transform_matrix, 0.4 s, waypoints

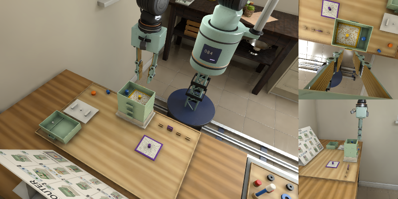R 719 -209 229, 1 -1 -100, 7 -100 1, 38. Base. Camera 1316 78 784, -63 -26 -73, -47 88 9
matrix: 0.998 0.068 0.014 0.719 0.068 -0.998 -0.005 -0.209 0.014 0.006 -1.000 0.229; gripper: 0.038
base: 0.000 0.000 0.000

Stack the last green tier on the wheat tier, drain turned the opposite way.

matrix: 0.998 0.059 0.010 0.719 0.059 -0.998 -0.004 -0.209 0.010 0.004 -1.000 0.231
